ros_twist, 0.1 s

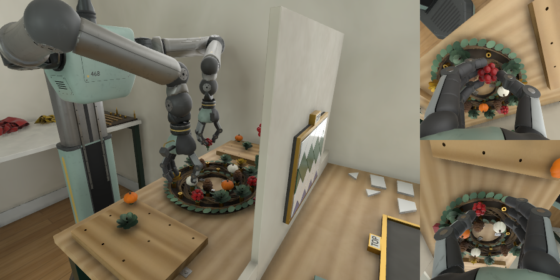R 527 -65 106, 1 0 -100, -99 -16 -1, 60, tips 0 -36 145, 23 35 147, 0 41 147, -23 35 147. L 431 242 114, 0 -1 -100, 63 77 0, 33, tips 0 22 143, 23 -14 144, 0 -29 147, -23 -17 145. Base. Camera 946 -581 470, -49 80 -34, 85 52 0

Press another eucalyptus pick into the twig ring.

right_twist: {linear: {x: -0.092, y: -0.220, z: -0.005}, angular: {x: -0.01, y: 0.01, z: 0.18}}
right_gripper: {position: 0.071}
right_thumb: {thumb_x: 0.000, thumb_y: 0.000, thumb_z: 0.000}
right_index: {index_x: 0.000, index_y: 0.000, index_z: 0.000}
right_middle: {middle_x: 0.000, middle_y: 0.000, middle_z: 0.000}
right_ring: {ring_x: 0.000, ring_y: 0.000, ring_z: 0.000}
left_twist: {linear: {x: 0.000, y: 0.004, z: 0.000}, angular: {x: 0.00, y: 0.00, z: 0.00}}
left_gripper: {position: 0.019}
left_thumb: {thumb_x: 0.000, thumb_y: 0.000, thumb_z: 0.000}
left_index: {index_x: 0.000, index_y: 0.000, index_z: 0.000}
left_middle: {middle_x: 0.000, middle_y: 0.000, middle_z: 0.000}
left_ring: {ring_x: 0.000, ring_y: 0.000, ring_z: 0.000}
cmd_vel: {linear: {x: 0.000, y: 0.000}, angular: {z: 0.00}}
